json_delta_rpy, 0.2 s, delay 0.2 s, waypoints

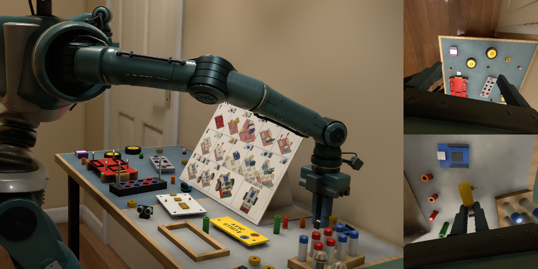R 536 -524 51, 0 -1 -100, 11 -99 1, 14. L 322 419 289, 1 -1 -100, 99 -16 1, 110. Base. Camera -266 -1364 471, 48 85 -20, 87 -48 5

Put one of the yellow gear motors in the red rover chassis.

{"right": {"position": {"x": -31.6, "y": 18.1, "z": 23.0}, "rotation": {"roll": -0.1, "pitch": 0.5, "yaw": 13.0}, "grip": 0.00}, "left": {"position": {"x": 0.2, "y": -0.2, "z": 0.2}}, "base": {"forward": 0.1, "left": 0.0, "turn_left": 0.0}}
